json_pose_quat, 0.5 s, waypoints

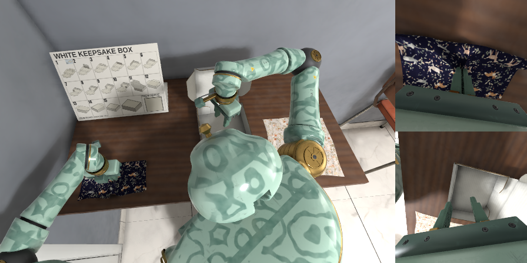R 412 -203 164, -1 0 -100, 100 -10 0, 42. L 545 230 14, 0 0 -100, -56 -83 0, 2. Base. Camera 150 106 764, 40 -30 -87, -63 -78 -2
{"right": {"position": [0.412, -0.203, 0.164], "rotation": [0.000, -0.741, -0.672, 0.003], "gripper": 0.042}, "left": {"position": [0.545, 0.230, 0.014], "rotation": [0.001, 0.957, -0.292, 0.000], "gripper": 0.002}, "base": [0.000, 0.000, 0.000]}

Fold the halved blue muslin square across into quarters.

{"right": {"position": [0.412, -0.203, 0.163]}, "left": {"position": [0.545, 0.230, 0.020], "rotation": [0.001, 0.957, -0.291, -0.001]}}
